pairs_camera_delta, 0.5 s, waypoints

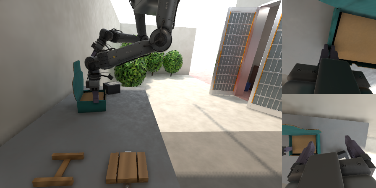R -364 -254 969, -53 85 8, -37 -31 87, 94. L -259 36 758, -4 95 31, -24 -31 92, 9. Base. Camera 362, 5 -95 -32

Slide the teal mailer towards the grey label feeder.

R: position x=+0 y=+0 z=+0 | L: position x=+0 y=-2 z=+5 rotation rx=+0.2 ry=-0.2 rz=+0.0 grip=+21
